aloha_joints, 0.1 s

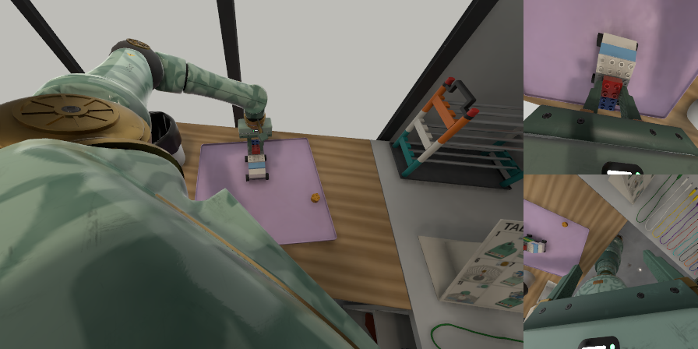R joints 128 34 -97 105 -98 116 -148, 390 -131 521, 0 0 -100, 0 -100 0, 110. L joints 69 68 -96 90 100 -73 98, 410 435 126, -1 0 -100, -79 61 1, 30. Torso joints 419. Base. Head 47 56. Camera 88 52 684, 38 41 -83, 73 -68 0
[1.209, 1.179, -1.680, 1.574, 1.749, -1.270, 1.709, 0.28, 2.233, 0.591, -1.695, 1.833, -1.714, 2.031, -2.588, 1.00, 0.419, 0.000, 0.000, 0.000, 0.825, 0.980]

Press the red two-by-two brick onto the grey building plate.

[1.190, 1.164, -1.682, 1.546, 1.745, -1.245, 1.688, 0.18, 2.232, 0.583, -1.697, 1.824, -1.714, 2.032, -2.591, 1.00, 0.419, 0.000, 0.000, 0.000, 0.827, 0.980]
